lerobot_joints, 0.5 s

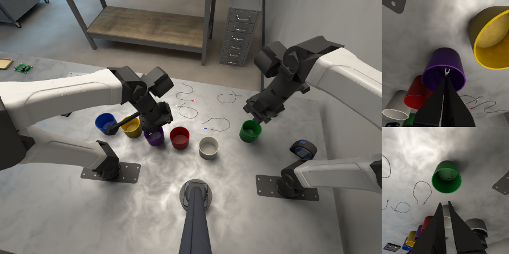R joints 33 -17 114 79 77 -96, 244 -184 139, -6 23 -97, -77 -63 -10, 12. L joints 43 -20 134 54 84 -25, 199 170 61, 8 -22 -97, 93 36 -1, 3. Camera -94 6 628, 49 5 -87, 9 -100 0
{"right_j1.pos": 33.2, "right_j2.pos": -16.7, "right_j3.pos": 113.6, "right_j4.pos": 78.8, "right_j5.pos": 76.9, "right_j6.pos": -95.9, "right_grip.pos": 16, "left_j1.pos": 43.0, "left_j2.pos": -20.1, "left_j3.pos": 133.9, "left_j4.pos": 54.2, "left_j5.pos": 83.6, "left_j6.pos": -25.4, "left_grip.pos": 4}

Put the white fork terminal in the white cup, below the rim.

{"right_j1.pos": 33.2, "right_j2.pos": -16.7, "right_j3.pos": 113.6, "right_j4.pos": 78.9, "right_j5.pos": 77.1, "right_j6.pos": -95.8, "right_grip.pos": 16, "left_j1.pos": 42.0, "left_j2.pos": -20.0, "left_j3.pos": 138.4, "left_j4.pos": 49.6, "left_j5.pos": 82.7, "left_j6.pos": -26.8, "left_grip.pos": 24}
